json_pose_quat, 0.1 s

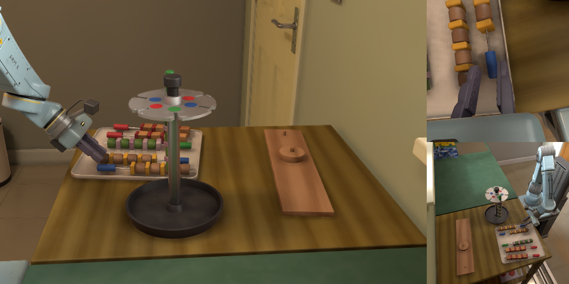R 328 320 53, 70 -9 -71, -12 -99 1, 23. Base. Camera 473 -604 510, 11 90 -42, 99 -11 2
{"arm": {"position": [0.328, 0.320, 0.053], "rotation": [0.027, 0.922, -0.056, 0.382], "gripper": 0.023}, "base": [0.000, 0.000, 0.000]}

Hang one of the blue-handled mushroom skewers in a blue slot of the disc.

{"arm": {"position": [0.333, 0.321, 0.037]}}
